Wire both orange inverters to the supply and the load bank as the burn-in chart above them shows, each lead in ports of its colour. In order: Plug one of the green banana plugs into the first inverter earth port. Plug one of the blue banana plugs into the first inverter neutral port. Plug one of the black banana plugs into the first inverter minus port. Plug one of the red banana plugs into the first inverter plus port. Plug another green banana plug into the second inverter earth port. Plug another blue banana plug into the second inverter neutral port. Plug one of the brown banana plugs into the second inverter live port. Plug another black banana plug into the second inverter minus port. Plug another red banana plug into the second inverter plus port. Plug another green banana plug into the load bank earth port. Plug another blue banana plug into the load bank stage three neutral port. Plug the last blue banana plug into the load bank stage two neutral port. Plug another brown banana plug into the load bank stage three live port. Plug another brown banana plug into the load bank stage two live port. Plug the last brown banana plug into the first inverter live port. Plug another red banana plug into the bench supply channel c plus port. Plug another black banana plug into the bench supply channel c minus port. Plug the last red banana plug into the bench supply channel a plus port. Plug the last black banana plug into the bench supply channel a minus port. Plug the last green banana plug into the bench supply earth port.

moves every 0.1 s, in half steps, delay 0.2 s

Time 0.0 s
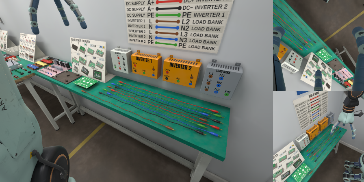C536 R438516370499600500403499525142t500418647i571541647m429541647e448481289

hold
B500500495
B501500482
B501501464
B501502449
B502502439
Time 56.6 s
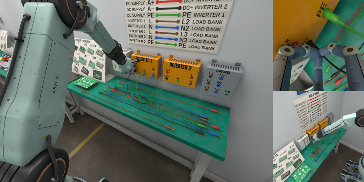C536 R491601440534578552455562435001t500493630i509504633m491504633e457503337

R492480475i502502500m498502500
R498470462501498498500
R523472441504496495500
R548484423505496494500
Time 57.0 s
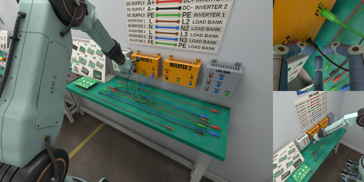C536 R490599438534578552455562436017t500484633i514508633m486508633e457500334

R566498417
R576508421498502499500
R581512427497504497500
R582516433496506499500m500499500
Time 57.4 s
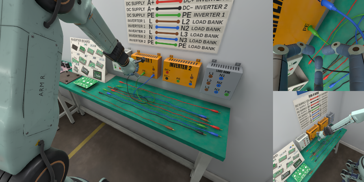C536 R499594422536575555459566437017t500484632i514508632m486509632e458493322

R583516434497508500500
R585516435497508500500
R586516437497508500500t500501500
R585518438497510500500
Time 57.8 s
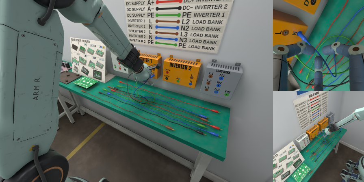C536 R515597408538576553458565437017t500483633i514508632m486508632e463492317

R588518438498510499500
R588516438500508500500
R588516438501508498500
R590516439501508498500
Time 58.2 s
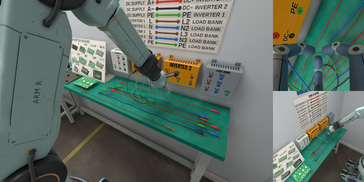C536 R536601392541577549453564439016t500484632i514508632m486508632e469493316

R590516442501508498500
R591516441501506498500
R590518442501504498500
R587518445
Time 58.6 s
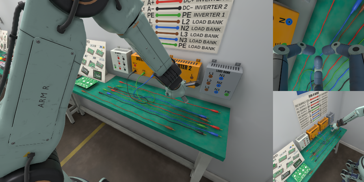C536 R556605378544576548450565442016t500484632i514508632m486508632e478496314

R581518450502500501500
R566516458502498501500
R547514472500498503500
R530514483
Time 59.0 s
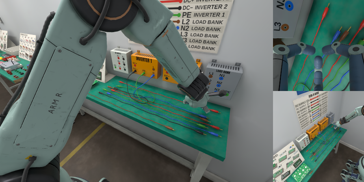C536 R575609366544576548449565444016t500484632i514508632m486508632e490502312

R514508493
R504502498
hold
hold
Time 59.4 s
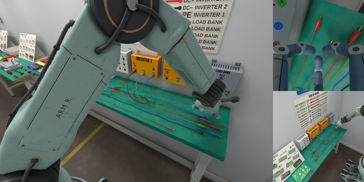C536 R582612361542576549449564443016t500484632i514508632m486508632e495505311

Ri500500501
Rt500503505i498499505m503499502
Rt500522506i498501514m501500515
Rt500538503i499503520m499500521
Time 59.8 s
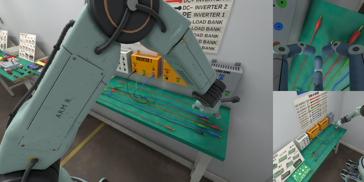C536 R582612361543576548449565443016t500484633i514508633m486508632e495506311

Rt500543494i498503516m498500518
Rt500530490i498502509m499500508
Rm503498502
Rt500502499i495498499m502499500
